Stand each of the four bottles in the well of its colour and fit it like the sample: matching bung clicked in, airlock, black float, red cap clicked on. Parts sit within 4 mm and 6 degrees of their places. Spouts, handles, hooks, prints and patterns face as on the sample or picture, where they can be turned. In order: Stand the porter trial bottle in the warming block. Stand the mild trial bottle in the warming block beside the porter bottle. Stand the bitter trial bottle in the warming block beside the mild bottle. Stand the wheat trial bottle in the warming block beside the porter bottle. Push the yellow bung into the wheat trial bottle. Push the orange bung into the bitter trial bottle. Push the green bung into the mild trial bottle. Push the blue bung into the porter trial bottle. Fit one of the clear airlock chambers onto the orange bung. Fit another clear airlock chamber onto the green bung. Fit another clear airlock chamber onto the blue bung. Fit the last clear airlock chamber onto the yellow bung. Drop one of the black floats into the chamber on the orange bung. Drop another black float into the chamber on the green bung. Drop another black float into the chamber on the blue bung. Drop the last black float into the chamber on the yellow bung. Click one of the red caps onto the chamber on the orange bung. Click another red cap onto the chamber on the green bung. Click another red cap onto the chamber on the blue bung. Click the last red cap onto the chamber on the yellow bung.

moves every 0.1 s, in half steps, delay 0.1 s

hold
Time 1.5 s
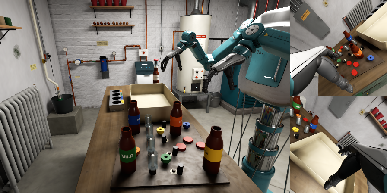C520 R541548511500600500402500483096t515488623i524605624m506606625e613543547 L573548406500600500598500517096t515512623i521394624m504394625e628517345

hold
Ri501500500
Ri502500500m501500500
Rm502500500
Rm502500500
hold
Ri501500500
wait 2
B500499503
B501497509
B502494519
B503491528
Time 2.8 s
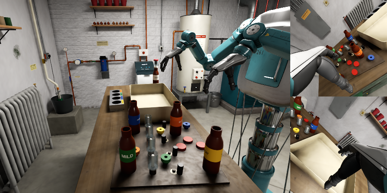C520 R540548509500600500402500481096t515488623i524605624m506606625e612543547 L574548405500600500598500519096t515512623i521394624m504394625e629517345

B503488537
B504486545
B505483553
B506481560
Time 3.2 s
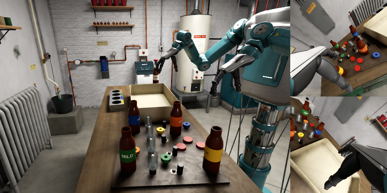C520 R532548497500600500405500469096t515488623i524605624m506606625e600543544 L578548398500600500595500531096t515512623i521394624m504394625e639517346

B507480566
B508478570
B508477574
B508476577
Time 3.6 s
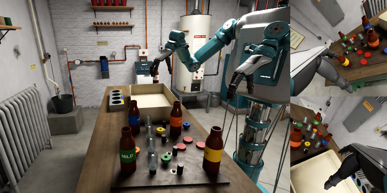C520 R522548475500600500413500450096t515488623i524605624m506606625e579543535 L587548388500600500587500550096t515512623i521394624m504394625e657517349

B508475579
B509475580
B509476579
B508476577
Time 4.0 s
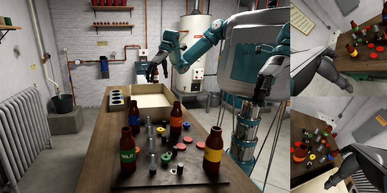C520 R516548448500600500428500430096t515488623i524605624m506606625e557543520 L600548378500600500572500570096t515512623i521394624m504394625e678517358

B508477574
B508478571
B507479566
B506481560
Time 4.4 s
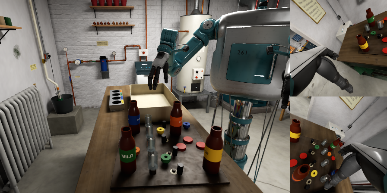C520 R516548421500600500446500416096t515488623i524605624m506606625e540543500 L614548373500600500554500584096t515512623i521394624m504394625e695517370

B505484553
B504486545
B503488537
B503491529
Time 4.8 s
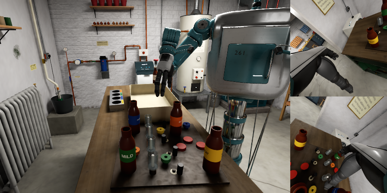C520 R520548403500600500459500409096t515488623i524605624m506606625e531543484 L625548371500600500541500591096t515512623i521394624m504394625e705517382

B502494520
B501497510
hold
hold
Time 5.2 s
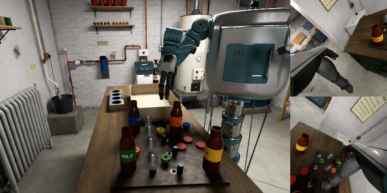C520 R522548397500600500464500407096t515488623i524605624m506606625e528543478 L628548370500600500536500593096t515512623i521394624m504394625e708517387

hold
hold
R483500514500504500500t500502501i500494501m500497500
R467502528500508500500t500508501i500489501m500492500
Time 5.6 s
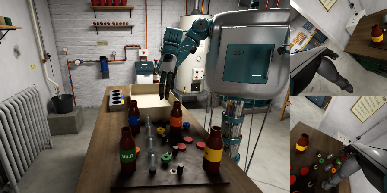C520 R522548398500600500464500407096t515488623i524605624m506606625e528543478 L628548370500600500536500593096t515512623i521394624m504394625e708517386

R450504543500520500500t500512501i500486501m500488500
R440504552500530500500t500513501i500488500m500488500
R438504553500534500500i500489500m500488500
R441504550500536500500i500489500m500488500
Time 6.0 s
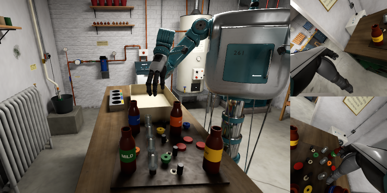C520 R511549407500600500449500414074t515502627i524589626m506593625e526544485 L628548371500600500536500593096t515512623i521394624m504394625e708517386

R442506548500536500500t500503498i500491500m500488500
R442506548502536501500t500507499i500495500m500495500
R442508548502536501500t500510500i500497500m500495500
R441512550500538500500t500503500i500497500
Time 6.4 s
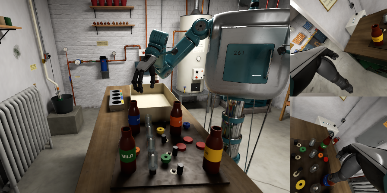C520 R498550417500600500429500430057t515508624i524579626m506581625e525544492 L628548370500600500536500593096t515512623i521394624m504394625e708517386

R441524550500534500500t501516499i499490499m500489498
R446534546502530501500t500503500i500500499m500498500
R463540530502518501500t500504500i500501500m500499500
R484538512t499497500i500505500m500504501
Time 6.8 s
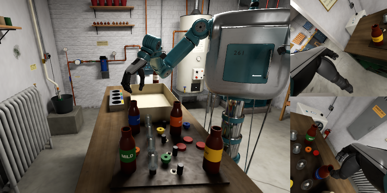C520 R487555427500600500414500448042t516518624i524574625m506575625e526545498 L628548371500600500536500593096t515512623i521394624m504394625e708517386

R496526503
R500512500
hold
hold
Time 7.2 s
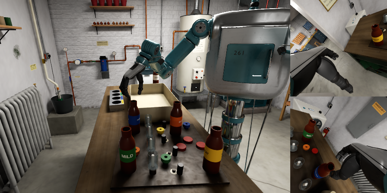C520 R486560428500600500414500449047t515516624i523577625m506577625e528547501 L628548370500600500536500593096t515512623i521394624m504394625e708517386

hold
R500516500
R500532500t500504500i500498500m500497500
R501542498t500503500i500500501m500499500
R501540498t501508499i500497500m500497499
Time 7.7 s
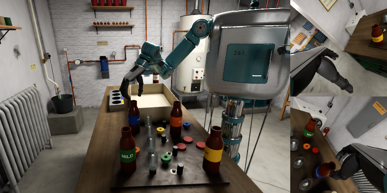C520 R486563428500600500414500449046t515516624i523577625m506577625e529548501 L628548370500600500536500593096t515512623i521394624m504394625e708517386

R498536499t500502500i500497500m500497500
R498530499t500504500m500497500
R500518500t500499500m500499500
Rt500503500i500498500m500499500
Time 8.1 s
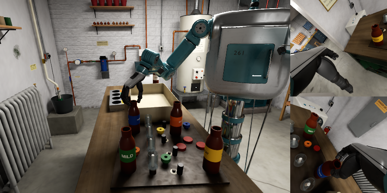C520 R485571427500600500414500449037t515521624i523574625m506573625e531550503 L628548370500600500536500593096t515512623i521394624m504394625e708517386

R500502500t500498500i500499500m501500500
Rt500501500i500498500m500498500
R500500500t500504500i500496500m500495500
Rt500504500
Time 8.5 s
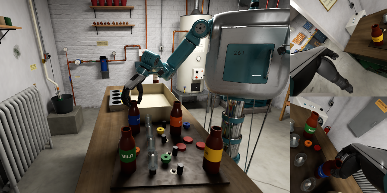C520 R486572427500600500414500449036t515522624i523572625m507573625e532550503 L628548370500600500536500593096t515512623i521394624m504394625e708517386

Rt500504500i500496500m500495500
Rt499500500i500496500m500501500
Rt500499500i500498500m500501500
Rt500505499m500497499
